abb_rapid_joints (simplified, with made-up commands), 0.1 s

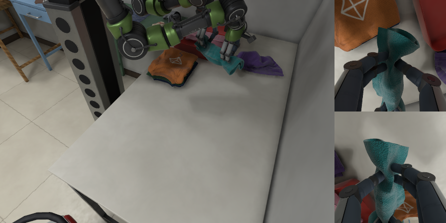R joints -24 15 98 24 -81 144, 540 31 175, 0 0 -100, -46 -89 0, 8, tips 0 -15 145, 12 9 147, -12 10 146. L joints -28 -4 121 -40 -102 -119, 429 116 174, 0 0 -100, 68 74 0, 9, tips 0 15 145, 12 -11 147, -12 -12 146. Torso joints 709. Base. Camera 509 -736 659, -20 62 -76, 95 30 0
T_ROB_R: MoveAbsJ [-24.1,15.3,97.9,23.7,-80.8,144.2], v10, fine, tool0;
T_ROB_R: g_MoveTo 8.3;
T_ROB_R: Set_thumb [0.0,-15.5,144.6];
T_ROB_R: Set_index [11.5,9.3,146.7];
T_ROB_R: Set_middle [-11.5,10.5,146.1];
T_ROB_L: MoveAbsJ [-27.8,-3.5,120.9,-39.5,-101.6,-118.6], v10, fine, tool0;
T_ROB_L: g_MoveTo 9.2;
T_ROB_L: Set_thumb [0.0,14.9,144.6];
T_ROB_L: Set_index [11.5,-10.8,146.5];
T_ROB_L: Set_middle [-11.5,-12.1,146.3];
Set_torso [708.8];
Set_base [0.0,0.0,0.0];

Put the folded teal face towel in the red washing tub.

T_ROB_R: MoveAbsJ [-29.8,19.5,92.0,25.6,-80.4,141.0], v300, fine, tool0;
T_ROB_R: g_MoveTo 0.0;
T_ROB_R: Set_thumb [0.0,-4.6,140.5];
T_ROB_R: Set_index [11.5,-0.6,142.7];
T_ROB_R: Set_middle [-11.5,2.0,142.8];
T_ROB_L: MoveAbsJ [-22.8,-7.2,124.9,-40.9,-104.5,-115.6], v300, fine, tool0;
T_ROB_L: g_MoveTo 0.0;
T_ROB_L: Set_thumb [0.0,3.3,140.0];
T_ROB_L: Set_index [11.5,-1.5,142.9];
T_ROB_L: Set_middle [-11.5,-1.6,142.8];
Set_base [-0.1,-0.1,0.0];
